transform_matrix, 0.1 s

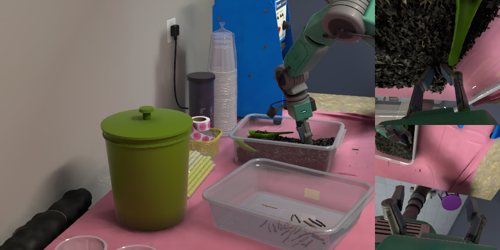R 366 -132 318, 0 0 -100, 0 -100 0, 116. L 476 49 40, -22 -12 -97, 49 -87 0, 16. Base. Camera 283 1668 645, 31 -89 -32, -95 -32 -2
right matrix: 1.000 0.001 -0.001 0.366 0.001 -1.000 0.000 -0.132 -0.001 0.000 -1.000 0.318; gripper: 0.116
left matrix: 0.845 0.486 -0.223 0.476 0.470 -0.874 -0.122 0.049 -0.254 -0.002 -0.967 0.040; gripper: 0.016
base: 0.000 0.000 0.000

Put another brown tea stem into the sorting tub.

right matrix: 1.000 0.001 0.000 0.365 0.001 -1.000 -0.002 -0.132 0.000 0.002 -1.000 0.318
left matrix: 0.845 0.485 -0.223 0.476 0.470 -0.874 -0.122 0.048 -0.254 -0.002 -0.967 0.039; gripper: 0.000
